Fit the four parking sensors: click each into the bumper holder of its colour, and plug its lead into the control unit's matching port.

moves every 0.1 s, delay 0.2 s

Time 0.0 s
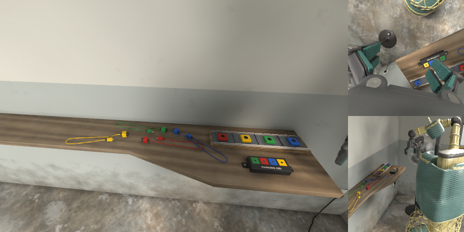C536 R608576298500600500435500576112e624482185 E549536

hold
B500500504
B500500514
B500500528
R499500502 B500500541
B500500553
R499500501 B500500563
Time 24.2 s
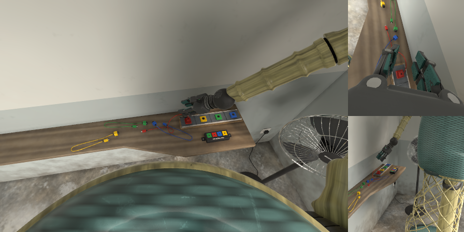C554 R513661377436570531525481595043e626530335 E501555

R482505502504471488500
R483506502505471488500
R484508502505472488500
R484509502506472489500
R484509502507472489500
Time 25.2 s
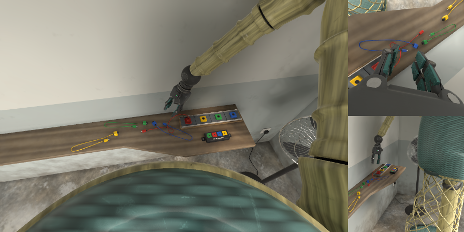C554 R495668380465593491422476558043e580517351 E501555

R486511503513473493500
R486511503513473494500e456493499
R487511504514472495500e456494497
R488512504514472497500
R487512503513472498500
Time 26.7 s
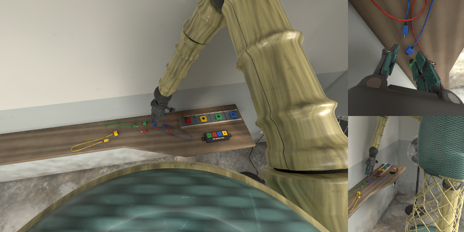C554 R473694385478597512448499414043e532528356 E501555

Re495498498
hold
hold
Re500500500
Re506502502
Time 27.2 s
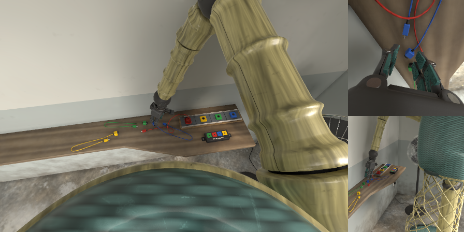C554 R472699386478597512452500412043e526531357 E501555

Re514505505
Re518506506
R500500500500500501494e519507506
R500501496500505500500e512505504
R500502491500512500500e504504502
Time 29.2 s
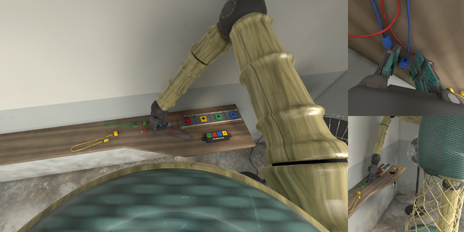C554 R472707380483597520423500436037e544547363 E501555

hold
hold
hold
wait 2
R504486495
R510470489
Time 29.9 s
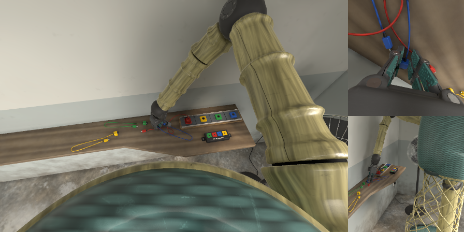C554 R472707380483597520423500436021e544547364 E501555

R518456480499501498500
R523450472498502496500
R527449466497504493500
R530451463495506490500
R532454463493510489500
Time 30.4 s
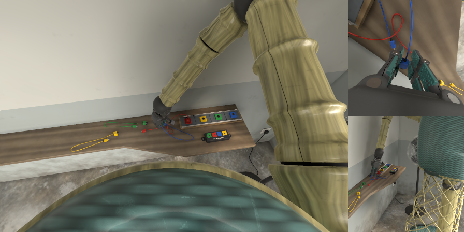C554 R478690373486597520422501437022e549531359 E501555

R533457464492515489500
R532462467491522491500e516465480
R531467471490528493500e530476486
R529471476490531496500e539484489
R527475480490531498500e543489489
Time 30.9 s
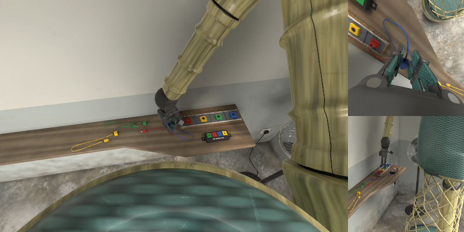C554 R495666354505599509411509456021e552503347 E501555

R527476482490532500500e549491488
R527477483491532502500e556493486
R528477485492532504500e562495483
R529479487492532506500
R530479489492532507500
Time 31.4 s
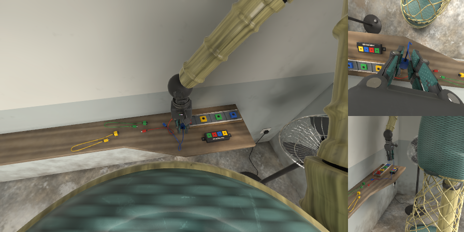C554 R510652343507599488401508510021e576496339 E501555

R531480491493531508500e571501467
R531481494494530509500e573504462
R533483497496531510500e571506456
R534484500497531510500e568508451
R533485503498530510500e563510448
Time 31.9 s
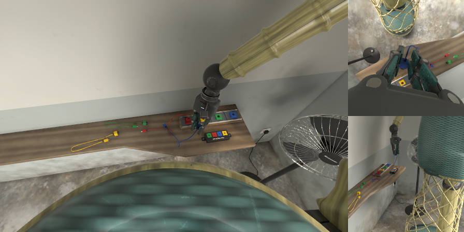C554 R525642337485596478419501558021e612495322 E501555

R533488506499530511500
R534491510500530511500
R535494513501530511500
R534496515501530510500e536513451
R533499518502531510500
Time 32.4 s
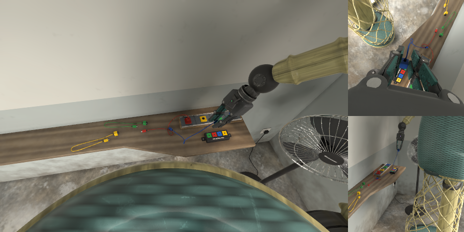C554 R543634339456590491465492593021e646501294 E501555

R533502521503530510500
R532506524504530510500
R531509526505530510500
R530513528505531511500
R528516529506530511500
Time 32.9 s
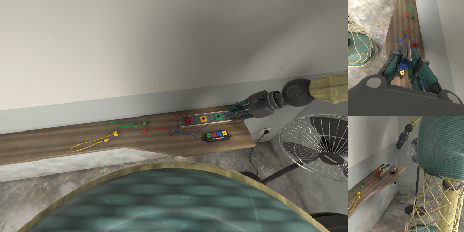C554 R563634349443577527528487595021e660508272 E501555

R527520530507530511500e504517516
R525523530508529511500
R520524528508526510500e511537520
R517523525508523508500e513544517
R514522522508521507500
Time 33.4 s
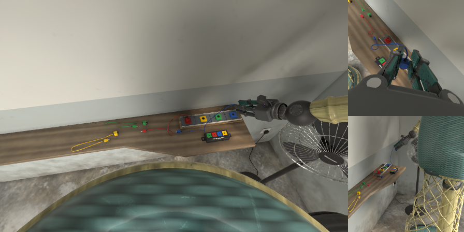C554 R578644364453561564576490564021e665518275 E501555

R511521519508518506500e505538522
R509520518507516505500e496529530
R507520518507516505500e487521541
R506521517508515504500e483520546
R505522517508515503500e484529543
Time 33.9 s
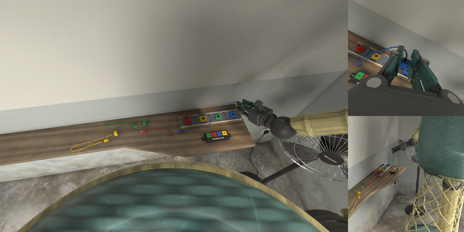C554 R586656376475546585595495531021e669539285 E501555

R504524517507514502500e487534537
R504526517507514502500e485535537
R503531519507512502500
R502536521506511501500
R502538521504509500500
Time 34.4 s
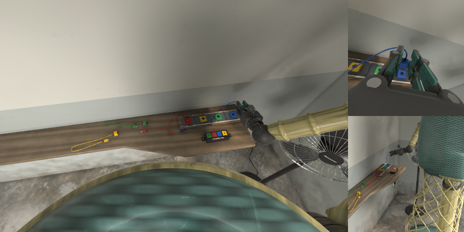C554 R590667384495534594600498506021e661554306 E501555

R501535518503506500500
R499526513
R497513507
hold
hold
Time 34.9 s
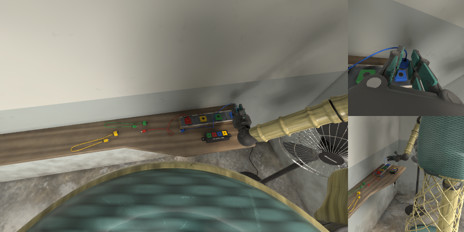C554 R593687394511526596599500489021e652572320 E501555

hold
hold
R503513498e497506505
R506524497
R504521499
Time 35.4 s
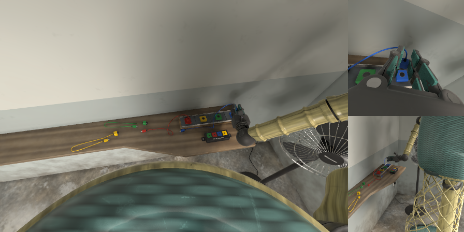C554 R593687395511526596599500489021e652572321 E501555

R501510502
R501505502
R500503502
R499503501
R500503500
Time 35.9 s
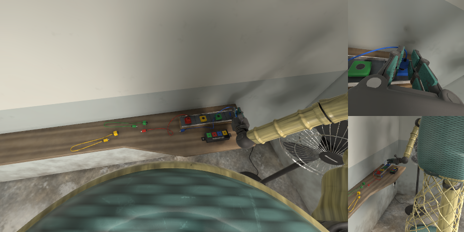C554 R595695395510526596599500489021e649577324 E501555

R500502499
hold
hold
R500504500498500500500
R500507500
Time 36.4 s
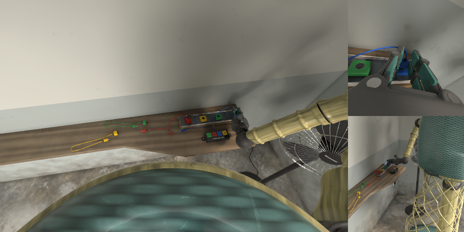C554 R595696395510525596599500489021e649578324 E501555

R500509499
R500511499
hold
R500508500497500501500
hold
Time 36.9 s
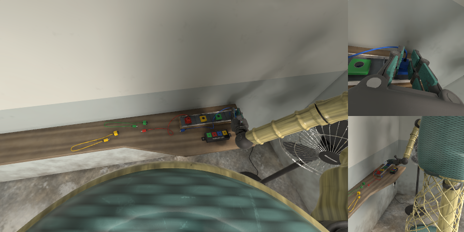C554 R595698395511525596599500489021e649579325 E501555

hold
R500504499
R500502499499500500500
R500500499
R499498499
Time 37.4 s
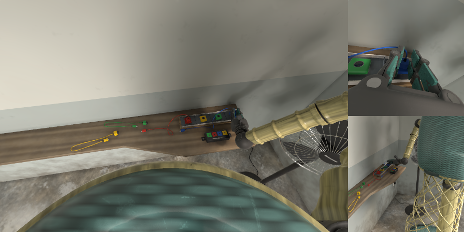C554 R595698395511526596599500489021e649579325 E501555

hold
hold
R499499499
R499500499500500500514
hold
hold
